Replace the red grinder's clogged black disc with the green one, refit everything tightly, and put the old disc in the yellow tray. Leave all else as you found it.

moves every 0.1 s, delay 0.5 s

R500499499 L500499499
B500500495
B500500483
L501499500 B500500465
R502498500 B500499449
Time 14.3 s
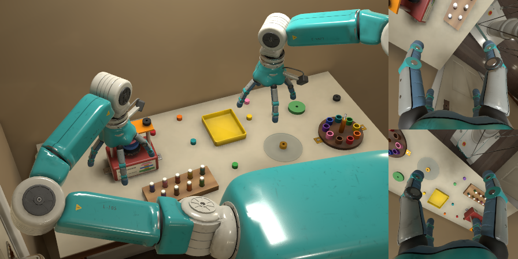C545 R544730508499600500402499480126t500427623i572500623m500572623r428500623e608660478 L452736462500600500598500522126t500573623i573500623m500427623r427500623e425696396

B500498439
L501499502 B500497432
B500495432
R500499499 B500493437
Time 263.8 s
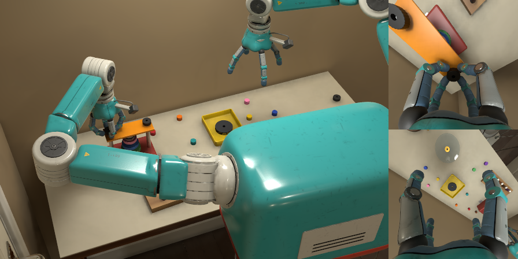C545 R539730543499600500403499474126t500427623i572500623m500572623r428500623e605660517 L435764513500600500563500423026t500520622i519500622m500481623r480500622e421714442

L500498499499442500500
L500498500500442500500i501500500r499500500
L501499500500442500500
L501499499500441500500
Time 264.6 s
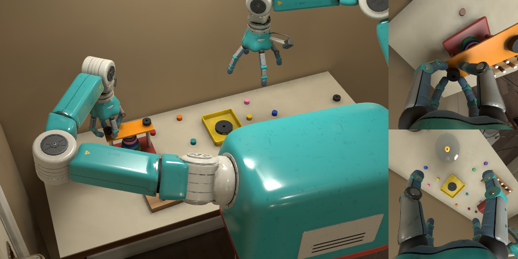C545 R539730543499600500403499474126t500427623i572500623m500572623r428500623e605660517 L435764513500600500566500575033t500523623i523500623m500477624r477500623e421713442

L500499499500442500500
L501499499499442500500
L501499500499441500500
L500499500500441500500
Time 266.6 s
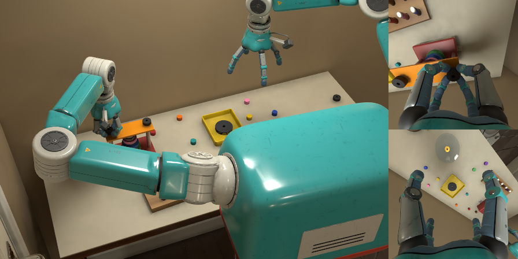C545 R539730543499600500403499474126t500427623i572500623m500572623r428500623e605660517 L435764513500600500431500428019t500516622i516500622m500484622r484500622e422711441

L500498499501558500500
L500497499500558500500
L500498500500559500500e500498500
L500498500501558500500
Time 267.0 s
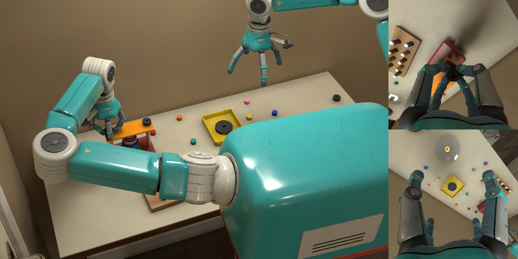C545 R539730543499600500403499474126t500427623i572500623m500572623r428500623e605660517 L435764513500600500400500494019t500516622i516500622m500484622r484500622e422712442

L500497499501559500500
L500498500501558500500
L500498500501558500500
L500497499501558500500
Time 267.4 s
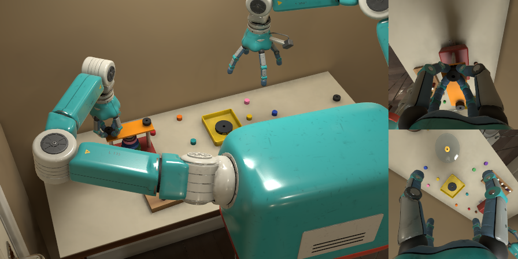C545 R539730543499600500403499474126t500427623i572500623m500572623r428500623e605660517 L435764513500600499431501572019t500516622i516500622m500484622r484500622e421712442

L500497500500558500500
L500498500500558500500
L500497500501558500500
L500497499501558500500
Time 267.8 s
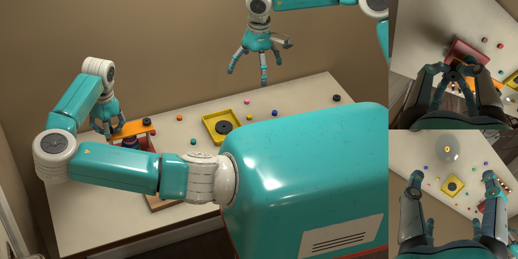C545 R539730543499600500403499474126t500427623i572500623m500572623r428500623e605660517 L435764513500600500511500599019t500516622i516500622m500484622r484500622e421712441

L500498499501559500500
L500497500500558500500e500498499
L500497500500559500500
L500497499500558500500
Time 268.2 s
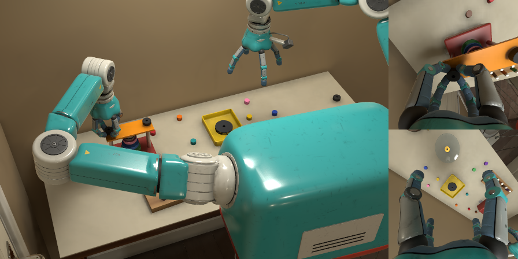C545 R539730543499600500403499474126t500427623i572500623m500572623r428500623e605660517 L435764513500600500583500556019t500516622i516500622m500484622r484500622e421714442

L500497499501558500500
L500498499501559500500
L500497499500558500500t500492496i490500495m500511495r510500495
L500497499500558500500t500501500i499500500m500501500r500500501
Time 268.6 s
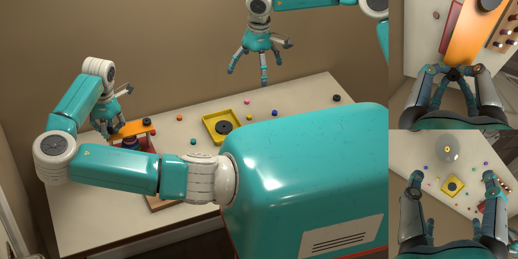C545 R539730543499600500403499474126t500427623i572500623m500572623r428500623e605660517 L435764513500600500596500473019t500517622i516500622m500484622r484500622e421713442

L500497499500533500500t500502500i501500500m500499500r499500500
L500498499500486500500t500502500i502500500m500497500r497500500
L501498499500454500500t500503499i503500499m500497499r497500499
L501499499500443500500t500502500
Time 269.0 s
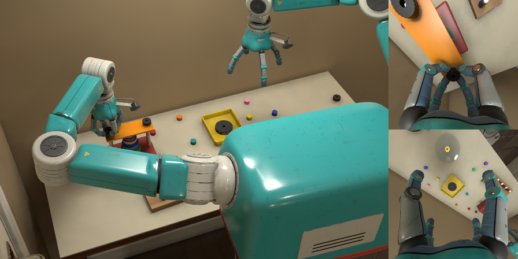C545 R539730543499600500403499474126t500427623i572500623m500572623r428500623e605660517 L435764513500600500542500409019t500517622i516500622m500484622r484500622e421714442

L500499499499442500500m500497500
L500499499499441500500t500501501i502500501m500497501r498500501e500497499
L501499499500442500500t500502501i502500501m500497501r498500501
L501498500500443500500r498500501
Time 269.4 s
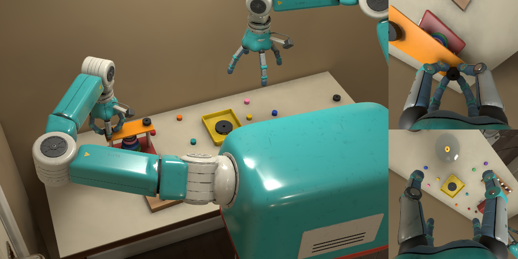C545 R539730543499600500403499474126t500427623i572500623m500572623r428500623e605660517 L435764513500600500545500411025t500520622i519500622m500481623r481500622e421715442

L500499499500442500500t500501500
L500499499500442500500r498500500
L500499499500441500500r499500500
L501499499500442500500
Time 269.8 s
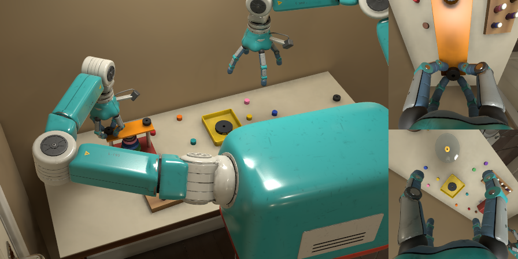C545 R539730543499600500403499474126t500427623i572500623m500572623r428500623e605659517 L435764513500600500597500477030t500522623i522500623m500478623r479500623e421714442

L500499499500442500500
L500499499500442500500
L500498500499441500500e501495502
L501498500499441500500
